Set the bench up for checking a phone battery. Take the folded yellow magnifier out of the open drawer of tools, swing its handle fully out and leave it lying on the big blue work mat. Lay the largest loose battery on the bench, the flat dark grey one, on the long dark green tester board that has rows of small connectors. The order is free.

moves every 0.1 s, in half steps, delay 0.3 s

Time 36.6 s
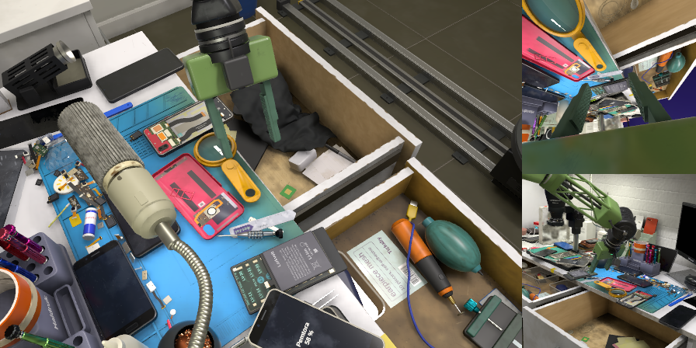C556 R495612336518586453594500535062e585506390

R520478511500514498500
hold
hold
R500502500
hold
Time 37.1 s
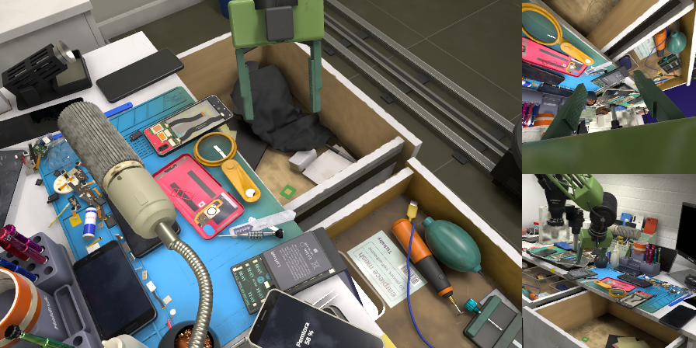C556 R505601341505586450599500511079e594480393

hold
hold
hold
hold
hold
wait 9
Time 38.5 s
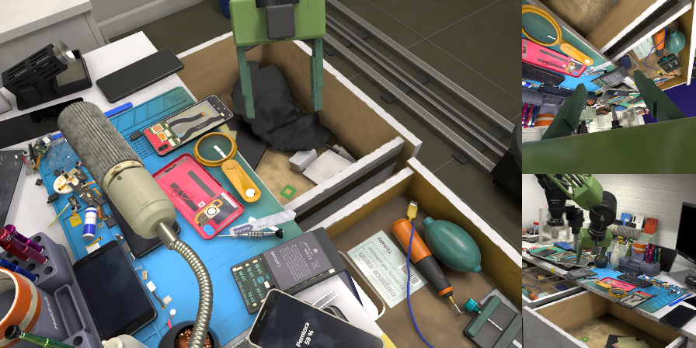C556 R505600341506587450599500511079e594480393

done
